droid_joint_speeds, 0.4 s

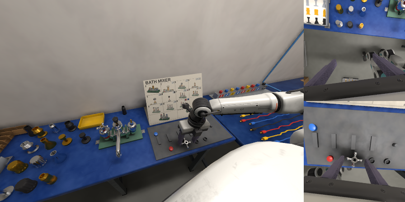R joints 60 85 -85 130 -109 73 -113, 295 -351 42, 0 0 -100, -33 -94 0, 72. L joints 111 80 -81 122 -70 113 -134, 320 360 311, 0 0 -100, 0 -100 0, 128. Torso joints 373. Base. Head -30 40. Camera 144 -42 572, 66 -38 -64, -50 -87 0

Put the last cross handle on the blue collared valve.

[-0.07, -0.05, -0.04, -0.06, -0.08, -0.08, 0.02, 0.44, 0.00, 0.00, 0.00, 0.00, 0.00, 0.00, 0.00, 0.00, 0.000, 0.000, 0.000, 0.000, 0.00, 0.00]
